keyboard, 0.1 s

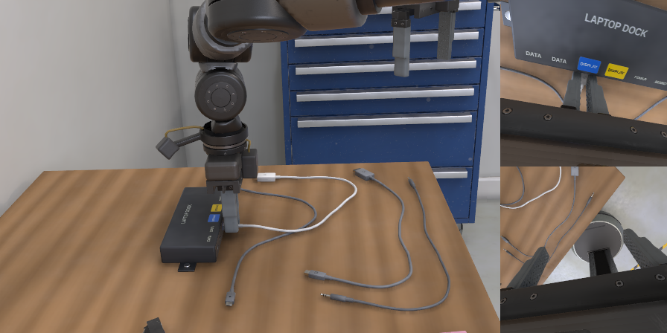R 251 249 955, 0 100 0, 71 0 70, 110. L -57 456 854, 0 100 0, 8 0 100, 10. Camera 479, -2 39 92, 100 6 0

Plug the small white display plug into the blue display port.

L> w1 x10
